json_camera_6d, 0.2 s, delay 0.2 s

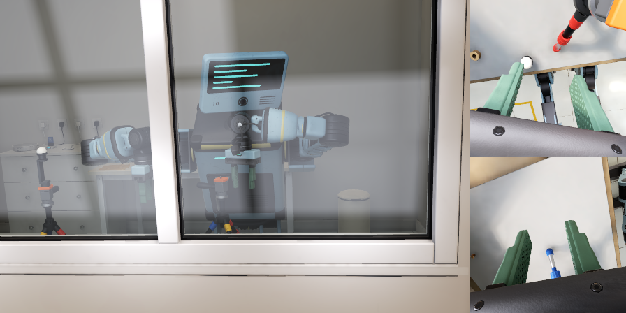R -302 142 1717, 4 98 18, 22 -18 96, 38. L 31 95 1693, 5 98 17, -87 -4 49, 52. Base. Camera 643, -4 -98 -17
{"right": {"position": [-0.302, 0.142, 1.717], "rotation": [-0.976, -0.005, 0.220, 0.217, -0.180, 0.959], "gripper": 0.038}, "left": {"position": [0.031, 0.095, 1.693], "rotation": [-0.486, 0.172, -0.857, -0.873, -0.044, 0.486], "gripper": 0.052}, "base": [0.000, 0.000, 0.000]}

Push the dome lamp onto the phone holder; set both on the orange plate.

{"right": {"position": [-0.302, 0.142, 1.717], "rotation": [-0.976, -0.006, 0.220, 0.217, -0.179, 0.960], "gripper": 0.038}, "left": {"position": [0.076, 0.177, 1.740], "rotation": [-0.493, 0.172, -0.853, -0.869, -0.054, 0.492], "gripper": 0.052}, "base": [0.000, 0.000, 0.000]}
